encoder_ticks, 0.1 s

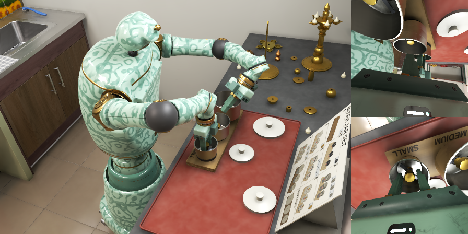R joints 135 31 -126 125 125 -73 113, 412 -137 81, -1 -1 -100, 21 98 -1, 36. L joints 92 20 -71 81 159 -115 -37, 462 6 151, -53 -45 -72, 65 -76 0, 0. Torso joints 230. Base. Camera 638 -1120 1061, -25 73 -63, 96 25 -9
3582,2406,617,3466,3471,1221,3336,36,3098,2280,1236,2973,3861,744,1625,0,230,0,0,2048

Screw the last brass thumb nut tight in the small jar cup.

3534,2432,673,3469,3458,1159,3057,36,3098,2279,1236,2973,3861,744,1625,0,230,0,0,2048
